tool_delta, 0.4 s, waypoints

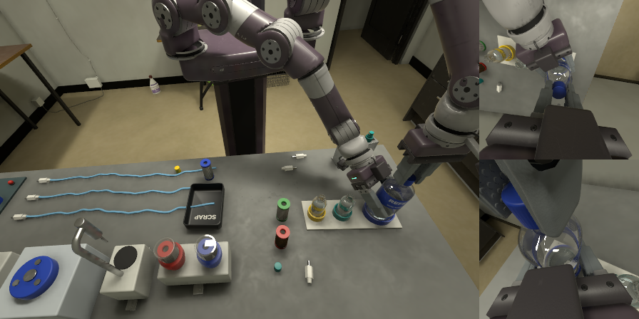R 347 534 286, 46 56 -68, -82 -1 -57, 62. L 345 420 293, -1 100 -1, 100 1 2, 26. Base. Camera 596, -5 75 66, 100 7 0

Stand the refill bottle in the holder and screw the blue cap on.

R500500500500500500491 L500500507500500500474 B500500500
